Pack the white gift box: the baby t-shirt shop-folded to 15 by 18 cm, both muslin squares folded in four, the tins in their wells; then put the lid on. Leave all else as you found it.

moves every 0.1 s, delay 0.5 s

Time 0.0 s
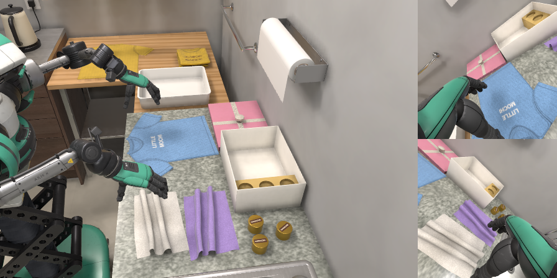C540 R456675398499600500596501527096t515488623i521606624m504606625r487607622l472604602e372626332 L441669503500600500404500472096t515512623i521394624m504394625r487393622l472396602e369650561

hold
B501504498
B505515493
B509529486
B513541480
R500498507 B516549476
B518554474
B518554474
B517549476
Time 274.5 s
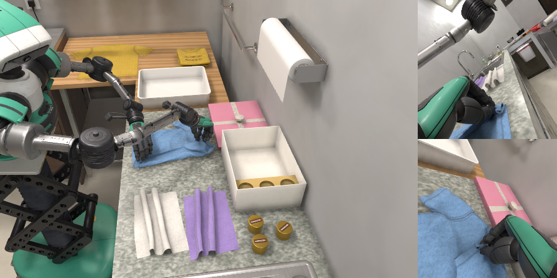C540 R493715508500600500562500578000t515540625i521551626m504547625r488547622l472549609e422658427 L438715479517582446475557578000t515458625i522448626m504451626r488453622l473451609e378683593

hold
R500501502 L499501502
R500502503 L499502504
R500502504 L498502506
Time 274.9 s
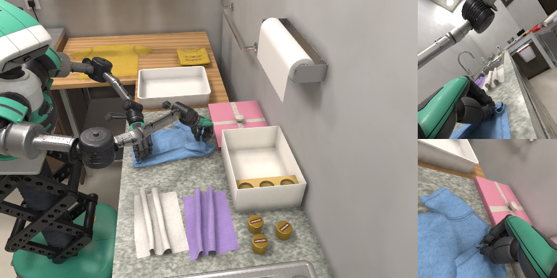C540 R493715508500600500562500578000t515540625i521551626m504547625r488547622l472549609e422658427 L438715479517582446475557578000t515458624i522448626m504451626r488453622l473451609e377683593

R500502503 L498502507
R500502503 L498502507
R500501503 L498502505
R500501502
L499500501
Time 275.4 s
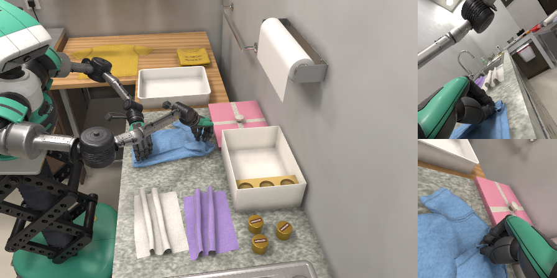C540 R493716509500600500562500578000t515540625i521551626m504547625r488547622l472549609e422658428 L437716480517582446475557578000t515458624i522448626m504451626r488453622l473451609e376684593

hold
R500499500
hold
hold
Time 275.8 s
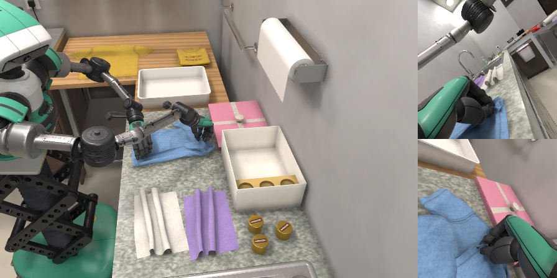C540 R493717510500600500562500578000t515540625i521551626m504547625r488547622l472549609e422659429 L437717483517582446475557578000t515458624i522448626m504451626r488453622l473451609e374684595

R500499500
hold
R500499500
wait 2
R500499501t506541476i497476488m501490494r499501500l500501501 L500499500t506461477i496525488m501512493r499498500l499499500
R501499501t502521490i499492496m501502498r499508500l499507501 Lt503481490i498510495m500500497r499492500l499495500
R501499502501500499500t500496498i500511500m499517501r500516500l499514501 L500498500t500507499i499490500m500489498r499479502l498480501
R502500502t499486500i499515500m498520501r500518500l500516500 L500498499501500500500t500516500i499485500m499483499r500485500l500482500
R502500501501500499500t499483500i499517499m499517500l500511500 Lt500519501i499482500m500483500r501492499
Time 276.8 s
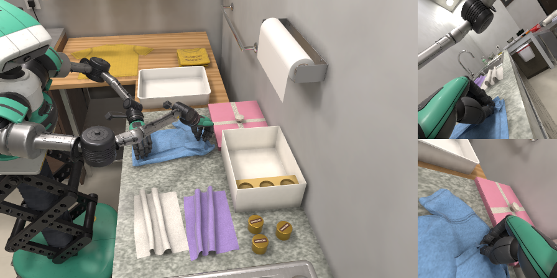C540 R493716510500600500562500578000t515540625i521551626m504547625r488547622l472549609e422659429 L437717483517582446475557578000t515458624i522448626m504451626r488453622l473451609e374684595

R501499502i499510499m500507499r500507500l501507499 L500498500501500500500t500514501i499490499r501495499l501495499
R501499502501500499500t500496500i500503499l501504499 Lt500504500i500498499m500497500
R501499502i500499500m500499500 L500498500501500501500
R501500502 Lm500502500
